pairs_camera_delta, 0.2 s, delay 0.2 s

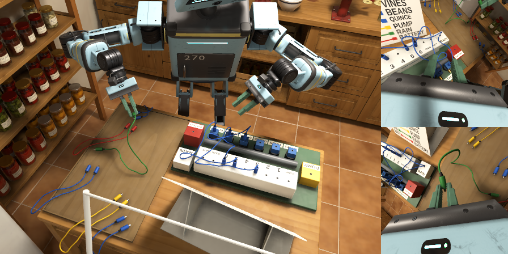R -216 -55 1158, 36 91 22, -91 39 -13, 13. L 178 -71 1146, -75 61 26, -40 -73 55, 34. Base. Camera 1023, 1 -68 -73

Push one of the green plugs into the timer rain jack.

R: position x=+53 y=-18 z=-11 rotation rx=-13.5 ry=-6.3 rz=-9.2 grip=-13 | L: position x=-101 y=+4 z=-7 rotation rx=+10.3 ry=-5.2 rz=+12.6 | base forward=+0 left=+0 turn_left=+0.0
